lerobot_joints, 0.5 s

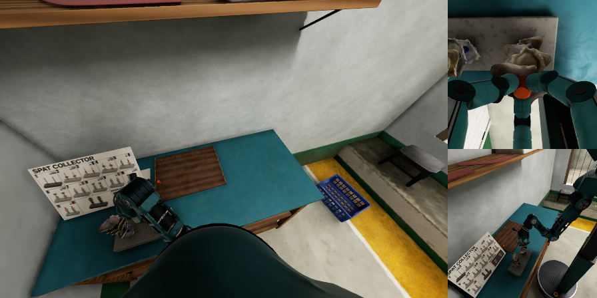R joints -44 15 130 18 -103 164, 329 290 217, 3 6 -100, -33 -94 -6, 11, tips 0 -13 151, 11 7 152, -13 8 152. Torso joints 777. Base. Camera 108 -6 828, 64 -6 -77, -10 -100 0
{"j1.pos": -44.0, "j2.pos": 14.9, "j3.pos": 129.6, "j4.pos": 18.1, "j5.pos": -103.2, "j6.pos": 164.2, "grip.pos": 8, "thumb_x.pos": 0.0, "thumb_y.pos": -13.3, "thumb_z.pos": 151.4, "index_x.pos": 11.3, "index_y.pos": 6.5, "index_z.pos": 151.6, "middle_x.pos": -13.4, "middle_y.pos": 7.8, "middle_z.pos": 151.5, "t1.pos": 777.0, "forward.pos": 0.0, "left.pos": 0.0, "turn_left.pos": 0.0}

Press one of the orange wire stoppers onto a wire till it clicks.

{"j1.pos": -44.0, "j2.pos": 14.9, "j3.pos": 129.6, "j4.pos": 18.1, "j5.pos": -103.0, "j6.pos": 164.2, "grip.pos": 8, "thumb_x.pos": 0.0, "thumb_y.pos": -14.8, "thumb_z.pos": 151.8, "index_x.pos": 12.4, "index_y.pos": 6.6, "index_z.pos": 151.8, "middle_x.pos": -14.4, "middle_y.pos": 7.8, "middle_z.pos": 151.6, "t1.pos": 777.4, "forward.pos": -0.1, "left.pos": 0.0, "turn_left.pos": 0.0}
